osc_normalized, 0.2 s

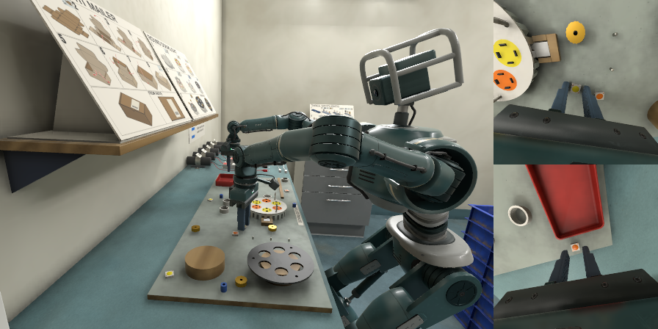R 589 -386 51, 0 0 -100, 100 -6 0, 26. L 496 122 26, 0 1 -100, 31 95 1, 26. Base. Camera 455 828 392, 5 -97 -25, -100 -6 3

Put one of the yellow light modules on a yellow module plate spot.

[0.000, 0.000, 0.000, 0.000, 0.000, 0.000, 0.53, -0.001, 0.000, 0.004, 0.000, 0.000, 0.000, 0.83, 0.000, 0.000, 0.000]
